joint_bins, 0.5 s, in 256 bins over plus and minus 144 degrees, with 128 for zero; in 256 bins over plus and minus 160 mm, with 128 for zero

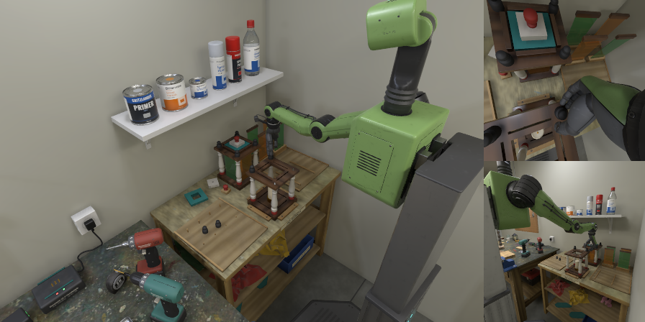R joints 54 2 38 -91 39, 636 -165 238, -44 38 -82, 61 -54 -58, 37, tips 15 21 124, 23 73 125, 7 73 125, -10 40 66. Torso joints 869. Base. Camera -215 698 1067, 63 -51 -58, -65 -76 -5

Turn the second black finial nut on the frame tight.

137 125 109 138 76 100 128 128 128 128 128 128 128 128 128 128 128 128 128 128 128 128
